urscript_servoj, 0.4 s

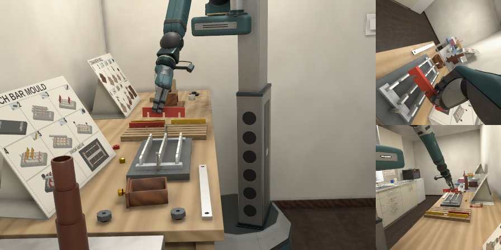R joints -89 70 76 -9 -28, 80 693 146, 29 15 -95, -35 94 4, 3, tips 15 37 124, 21 55 125, 5 55 125. Torso joints 869. Base. Camera -434 1793 412, 34 -90 -26, -94 -34 -5
servoj([-1.5451, 1.2132, 1.3321, -0.1530, -0.4890])
rq_move(247)
set_thumb([0.015, 0.037, 0.124])
set_index([0.021, 0.055, 0.125])
set_middle([0.005, 0.055, 0.125])
set_torso([0.869])
set_base([0.000, 0.000, 0.0000])

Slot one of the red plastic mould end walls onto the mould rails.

servoj([-1.5433, 1.2645, 1.2942, -0.1656, -0.4631])
rq_move(254)
set_thumb([0.016, 0.050, 0.120])
set_index([0.021, 0.045, 0.122])
set_middle([0.005, 0.050, 0.123])
set_base([0.000, 0.000, 0.0001])
